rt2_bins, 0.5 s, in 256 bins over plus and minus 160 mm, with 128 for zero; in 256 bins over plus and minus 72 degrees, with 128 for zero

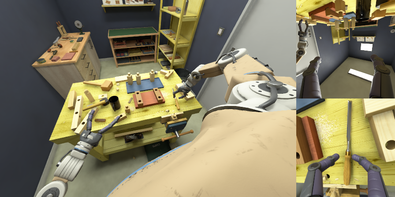R 356 -615 949, 29 7 -95, -62 -75 -24, 32, tips 0 -25 146, 0 24 147. L 433 -59 1131, 57 -82 0, 82 57 0, 126, tips 0 74 146, 0 -74 147. Base. Head -40 48. Camera 75 -53 1574, 51 -43 -74, -64 -77 0

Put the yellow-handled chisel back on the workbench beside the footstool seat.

0 128 127 107 128 128 128 199 128 128 129 128 130 129 128 128 128 128 128 128 0 128 128 128 128 128 128 128 128 128 128 128
